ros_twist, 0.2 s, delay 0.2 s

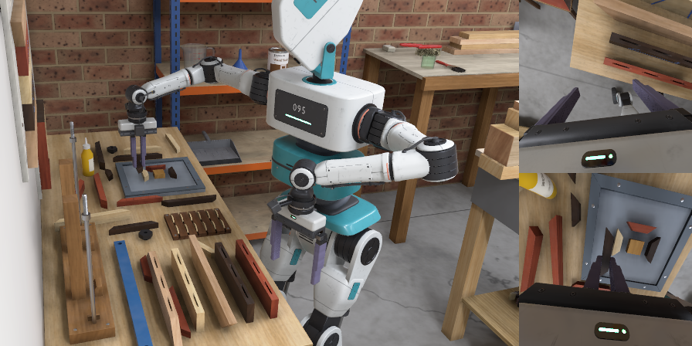R 302 -614 90, 0 1 -100, -93 37 0, 18. L 400 250 138, 0 0 -100, 0 -100 0, 128. Base. Camera 1347 1035 957, -65 -64 -42, -72 69 6

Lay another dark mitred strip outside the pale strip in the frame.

right_twist: {linear: {x: -0.008, y: -0.009, z: 0.002}, angular: {x: 0.00, y: 0.00, z: 0.00}}
right_gripper: {position: 0.001}
left_twist: {linear: {x: 0.000, y: 0.000, z: 0.000}, angular: {x: 0.00, y: 0.00, z: 0.00}}
left_gripper: {position: 0.128}
cmd_vel: {linear: {x: 0.000, y: 0.000}, angular: {z: 0.00}}
